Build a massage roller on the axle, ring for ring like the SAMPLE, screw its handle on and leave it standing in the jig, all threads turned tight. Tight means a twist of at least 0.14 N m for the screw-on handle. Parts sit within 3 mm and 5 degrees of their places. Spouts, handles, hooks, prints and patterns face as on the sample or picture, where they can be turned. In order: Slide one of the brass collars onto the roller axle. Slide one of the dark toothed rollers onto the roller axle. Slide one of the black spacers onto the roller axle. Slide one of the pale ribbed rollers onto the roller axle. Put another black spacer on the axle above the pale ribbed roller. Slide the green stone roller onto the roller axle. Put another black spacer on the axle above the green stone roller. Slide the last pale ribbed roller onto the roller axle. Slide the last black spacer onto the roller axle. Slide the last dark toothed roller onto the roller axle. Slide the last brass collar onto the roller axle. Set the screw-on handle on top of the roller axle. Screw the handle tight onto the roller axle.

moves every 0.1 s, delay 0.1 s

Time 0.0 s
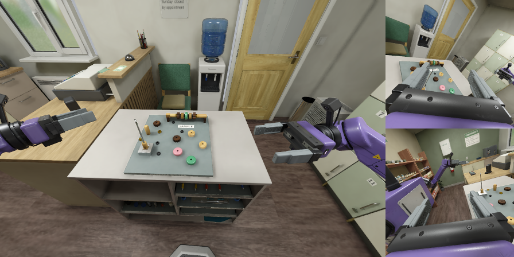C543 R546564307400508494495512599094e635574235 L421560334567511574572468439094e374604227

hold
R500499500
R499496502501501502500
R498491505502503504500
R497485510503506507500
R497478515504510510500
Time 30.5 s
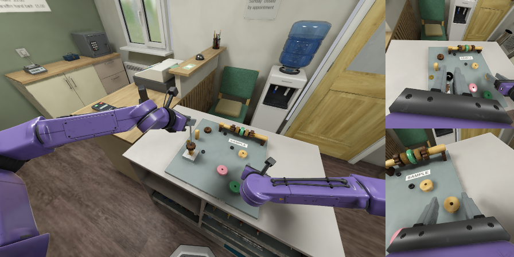C543 R573636330543561567584500446056e623571271 L500587356555557561574500433019e392557291

L500506500
hold
L500501500
hold
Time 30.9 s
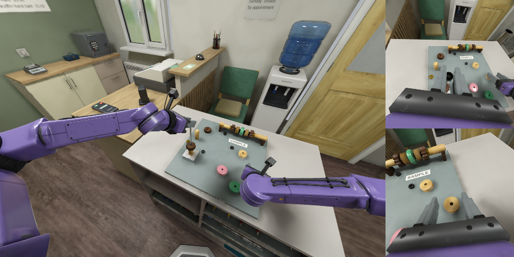C543 R573636330543561567584500446056e623571271 L500589356555557561574500433019e392558291

hold
L500516500
L500532500
L500550500
L500557500
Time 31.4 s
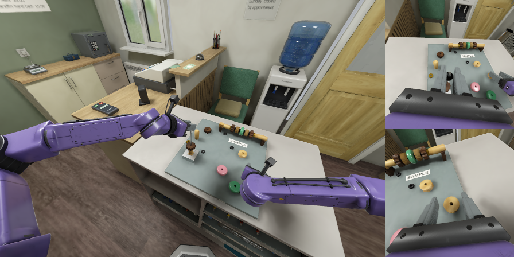C543 R573636330543561567584500446056e623571271 L500595357555557561574500433019e392560292

L500558500
L500554499
L500541499
L500528499
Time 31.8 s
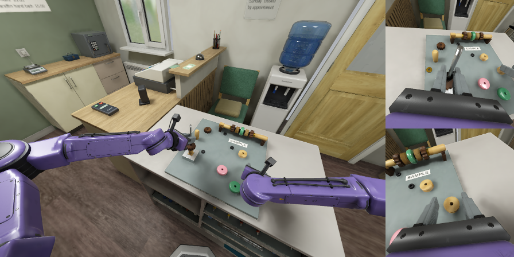C543 R573636330543561567584500446056e623571271 L500615356555557561574500433019e392568294

L500515499
hold
hold
L500502500
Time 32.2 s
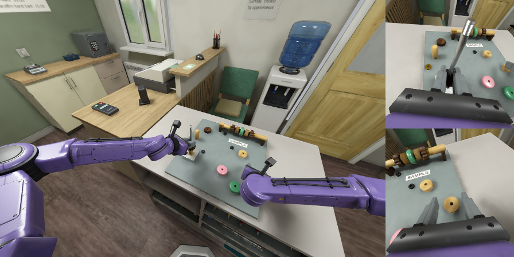C543 R573636330543561567584500446056e623571271 L500620356555557561574500433019e392572295

hold
R501502501 L500502500499500500516
R503509504
R505516507
R505519507
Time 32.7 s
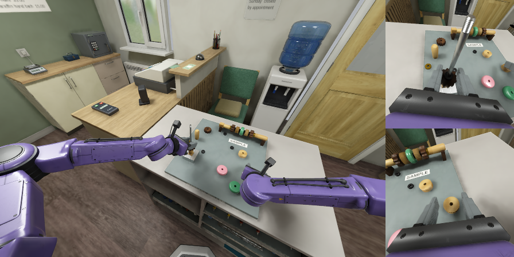C543 R573638331543561567584500446056e623571271 L500620356555557561574500433035e392572295

R503517504
R501511502
hold
hold
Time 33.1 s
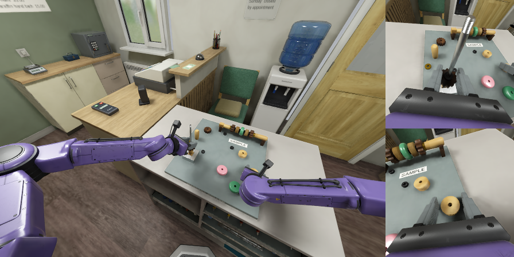C543 R574643332543561567584500446056e623573272 L500620356555557561574500433035e392572295

R500500500500500500460
R500500500500500500460
R500500500500500500460
hold
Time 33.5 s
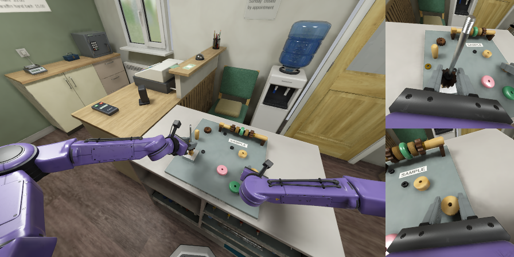C543 R574643332543561567584500446040e623574273 L500620356555557561574500433035e392572295

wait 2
R496484502500497500500 L490497490500499500500
R491467504499493500500 L480495482500498500500
R479453509500488500500 L469495482500493500500
R467449513500486500500 L464497489500487500531
R457450518500484500500 L461500500500482500500
